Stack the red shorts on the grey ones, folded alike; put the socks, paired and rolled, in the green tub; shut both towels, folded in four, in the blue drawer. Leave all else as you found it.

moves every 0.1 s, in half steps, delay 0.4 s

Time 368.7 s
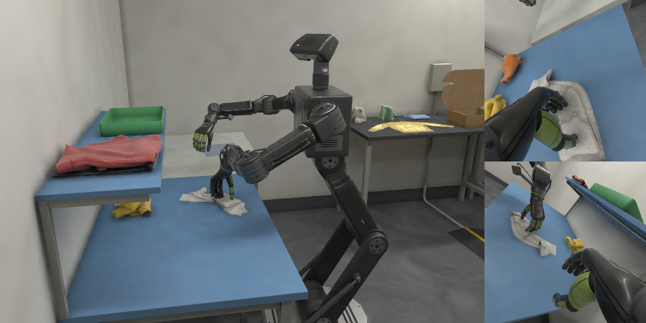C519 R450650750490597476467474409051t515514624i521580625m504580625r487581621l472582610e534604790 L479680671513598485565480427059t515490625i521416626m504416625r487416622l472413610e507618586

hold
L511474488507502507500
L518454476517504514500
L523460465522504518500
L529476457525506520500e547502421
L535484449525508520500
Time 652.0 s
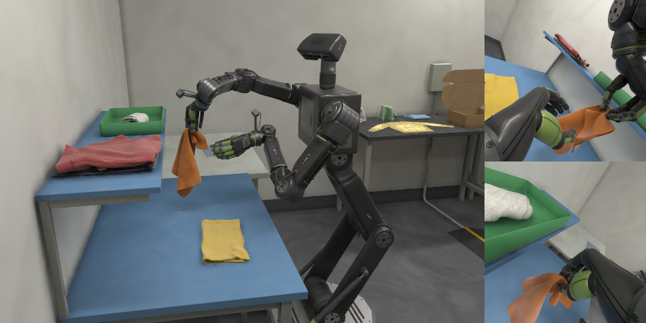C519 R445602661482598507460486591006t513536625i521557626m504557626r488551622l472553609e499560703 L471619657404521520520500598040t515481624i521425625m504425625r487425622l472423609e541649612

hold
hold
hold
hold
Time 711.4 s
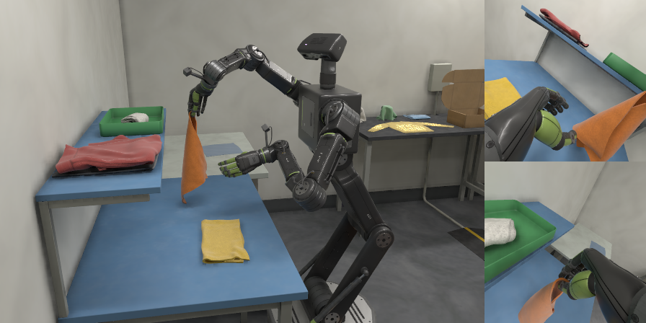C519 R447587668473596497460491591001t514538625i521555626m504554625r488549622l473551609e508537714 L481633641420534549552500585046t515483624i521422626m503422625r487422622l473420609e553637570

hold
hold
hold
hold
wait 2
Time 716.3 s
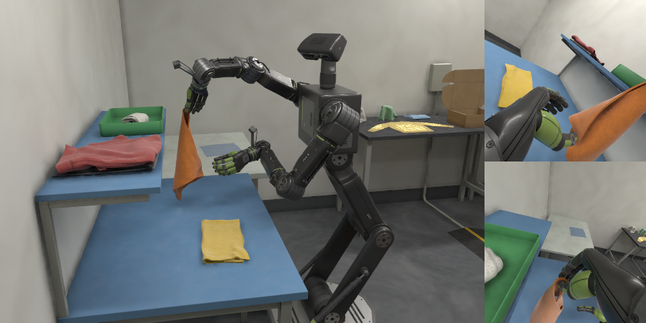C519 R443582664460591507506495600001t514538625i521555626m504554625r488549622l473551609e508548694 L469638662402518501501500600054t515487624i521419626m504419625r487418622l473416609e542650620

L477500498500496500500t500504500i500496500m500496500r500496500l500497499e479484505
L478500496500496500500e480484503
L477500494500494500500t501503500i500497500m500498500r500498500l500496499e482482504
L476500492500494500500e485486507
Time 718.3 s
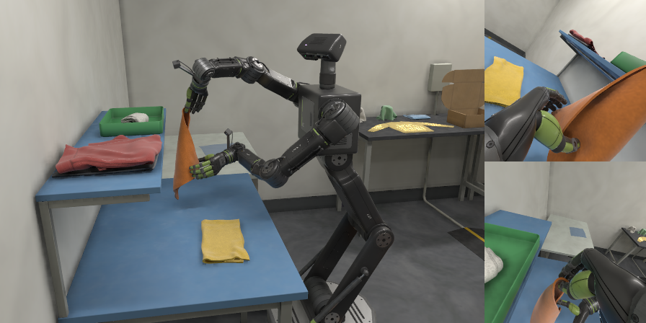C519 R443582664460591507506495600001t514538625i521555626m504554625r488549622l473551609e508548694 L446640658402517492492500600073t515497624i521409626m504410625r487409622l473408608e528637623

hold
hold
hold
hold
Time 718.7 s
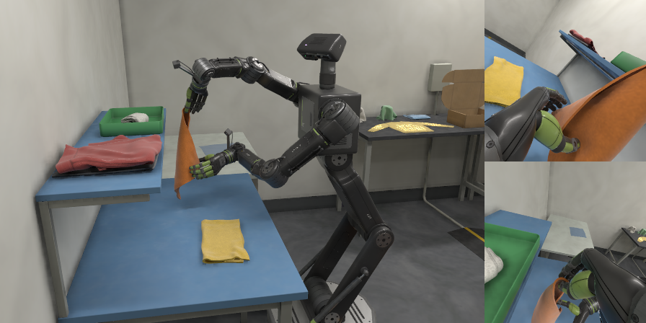C519 R442582664460591507506495600001t514538625i521555626m504554625r488549622l473551609e508548694 L446640658402517492492500600073t515497624i521409626m504410625r487409622l473408608e528637623

hold
hold
hold
hold
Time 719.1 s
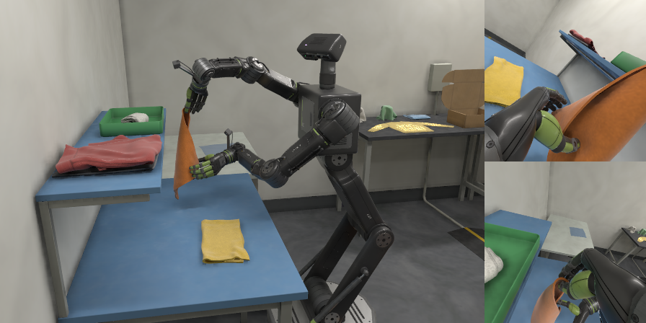C519 R442582664460591507506495600001t514538625i521555626m504554625r488549622l473551609e508548694 L446640658402517492492500600073t515497624i521409626m504410625r487409622l473408608e528637623

hold
hold
hold
hold
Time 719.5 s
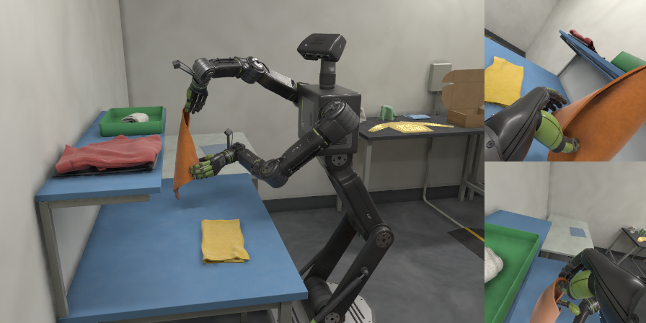C519 R442582664460591507506495600001t514538625i521555626m504554625r488549622l473551609e508548694 L446640658402517492492500600073t515497624i521409626m504410625r487409622l473408608e528637623

hold
hold
hold
hold
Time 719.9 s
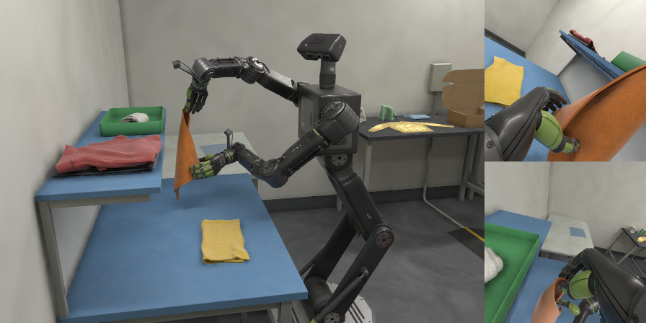C519 R442582664460591507506495600001t514538625i521555626m504554625r488549622l473551609e508548694 L446640658402517492492500600073t515497624i521409626m504410625r487409622l473408608e528637623

hold
hold
hold
hold
hold
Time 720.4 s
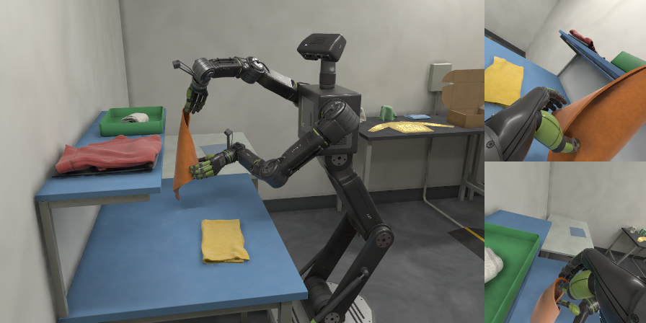C519 R442582664460591507506495600001t514538625i521555626m504554625r488549622l473551609e508548694 L446640658402517492492500600073t515497624i521409626m504410625r487409622l473408608e528637623

hold
hold
L501498491
L501498481500502500500
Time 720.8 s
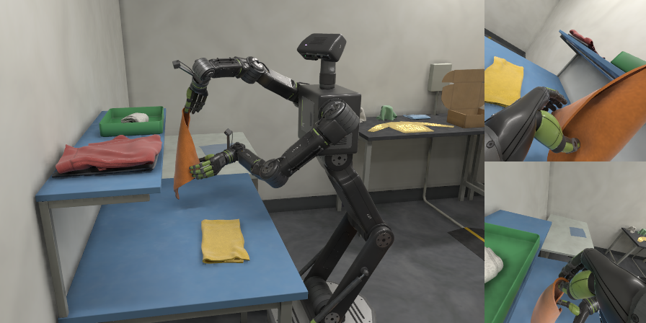C519 R442582664460591507506495600001t514538625i521555626m504554625r488549622l473551609e508548694 L446640658402517492492500600073t515497624i521409626m504410625r487409622l473408608e528637623

L502498477e498498472
L504498478500502500500t500499500e497496473
L505500479
L507500480i500501500l499500500
R503498502 L507500480e513514485
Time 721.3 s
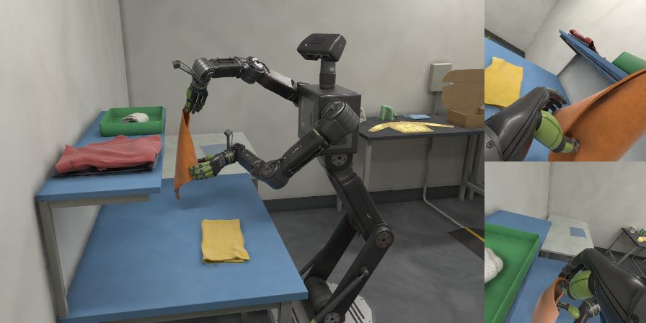C519 R442582664460591507506495600001t514538625i521555626m504554625r488549622l473551609e508548694 L446641656402518493493500600073t515497624i521409626m504410625r487409622l473408608e528637621

L507500480t500498500i500499500r500503500l500502501e517516487
L510500480t500499500i500501500m500501500r500501500l500499500e515514486
L510500483e515512486
L507500490e509508491
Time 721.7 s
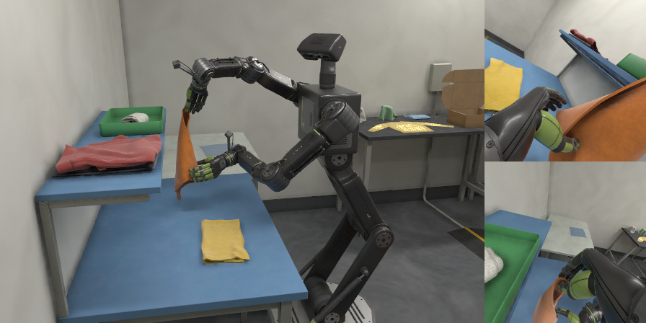C519 R442582664460591507506495600001t514538625i521555626m504554625r488549622l473551609e508548694 L447641651402518494494500600072t515497624i521409626m504410625r487409622l473408608e528637616

Le504504498
hold
hold
hold
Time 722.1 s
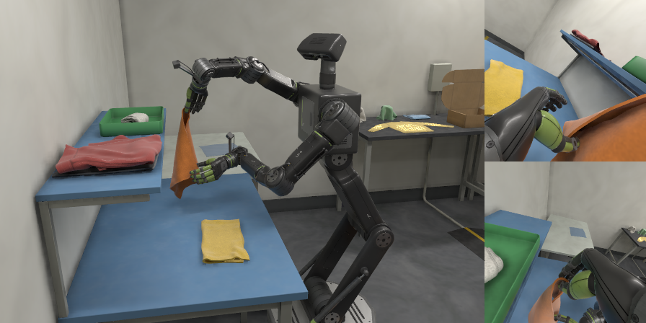C519 R442582664460591507506495600001t514538625i521555626m504554625r488549622l473551609e508548694 L448642647402518494494500600070t515496624i521410626m504411625r487411622l472410609e532641613

hold
hold
hold
hold
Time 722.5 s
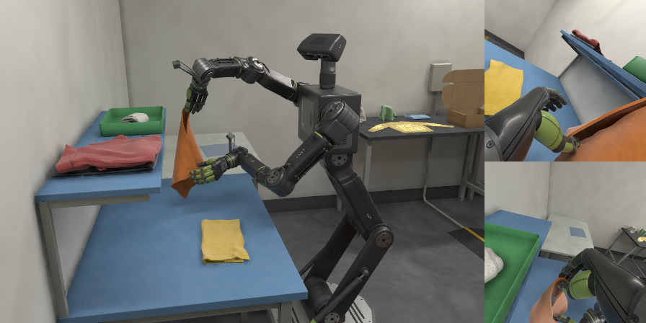C519 R442582664460591507506495600001t514538625i521555626m504554625r488549622l473551609e508548694 L448642647402518494494501600070t515496624i521411626m504411625r487411622l472410609e532641613

hold
hold
hold
hold
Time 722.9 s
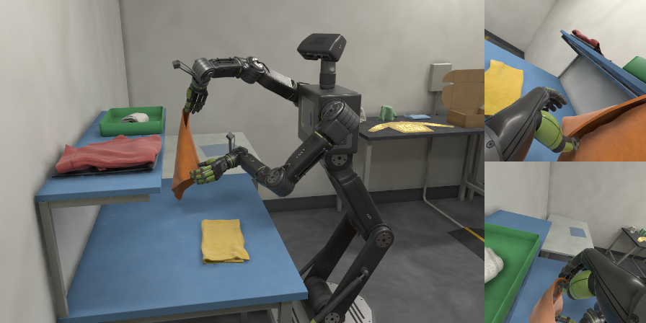C519 R442582664460591507506495600001t514538625i521555626m504554625r488549622l473551609e508548694 L448642647402518494494500600070t515496624i521411626m504411625r487411622l472410609e532641613

hold
hold
hold
hold
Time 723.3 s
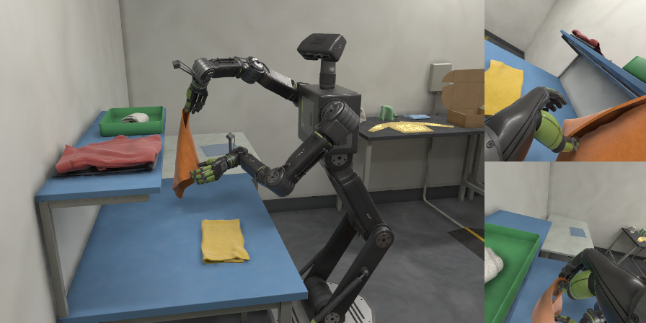C519 R442582664460591507506495600001t514538625i521555626m504554625r488549622l473551609e508548694 L448642647402518494494500600070t515496624i521411626m504411625r487411622l472410609e532641613

hold
hold
hold
hold
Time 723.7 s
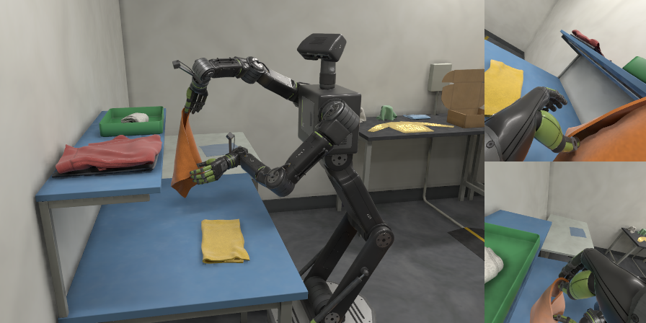C519 R442582664460591507506495600001t514538625i521555626m504554625r488549622l473551609e508548694 L448642647402518494494500600070t515496624i521411626m504411625r487411622l472410609e532641613

hold
hold
hold
hold
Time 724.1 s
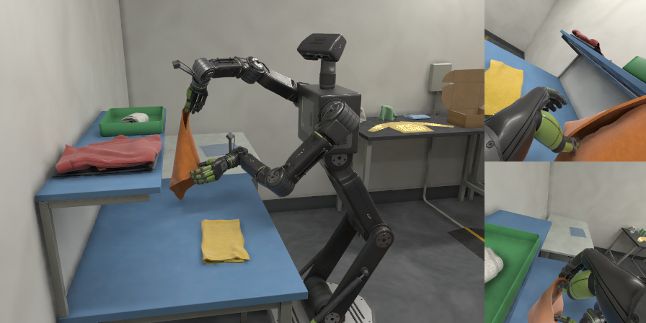C519 R442582664460591507506495600001t514538625i521555626m504554625r488549622l473551609e508548694 L448642647402518494494500600070t515496624i521411626m504411625r487411622l472410609e532641613

hold
hold
hold
hold
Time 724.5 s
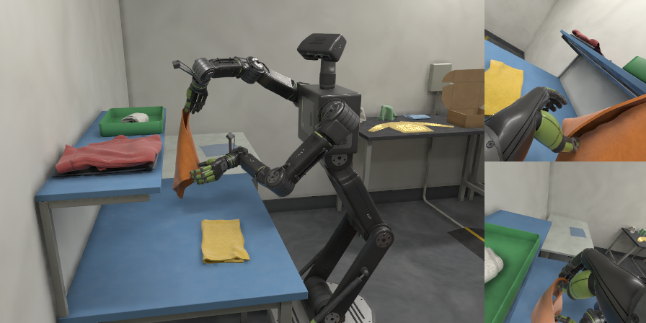C519 R442582664460591507506495600001t514538625i521555626m504554625r488549622l473551609e508548694 L448642647402518494494500600070t515496624i521411626m504411625r487411622l472410609e532641613

hold
hold
hold
hold
